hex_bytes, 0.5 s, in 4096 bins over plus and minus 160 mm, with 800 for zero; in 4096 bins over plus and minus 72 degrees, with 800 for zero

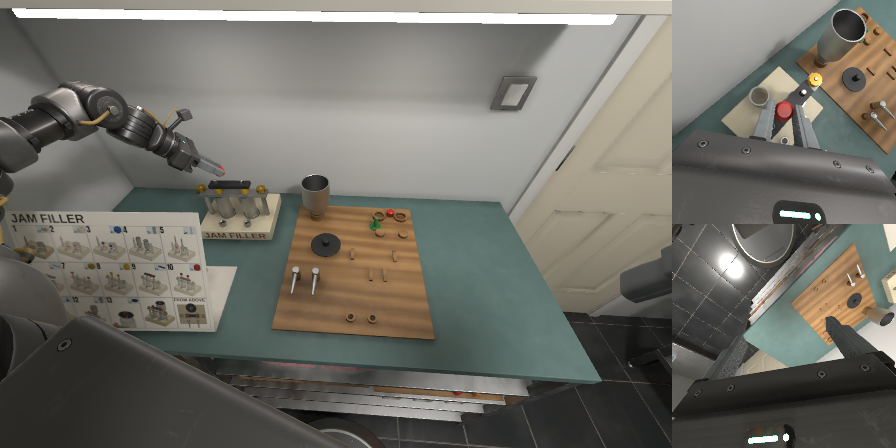R 249 155 55, -10 98 16, -83 -18 53, 110. L -340 422 621, 55 76 34, 52 1 -86, 25. Base. Head 21 46. Camera 643, 0 72 69, 100 0 0

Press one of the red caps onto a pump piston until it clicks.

8008008008008008000007327A17BA7DA7FB82ADAB800800800800800
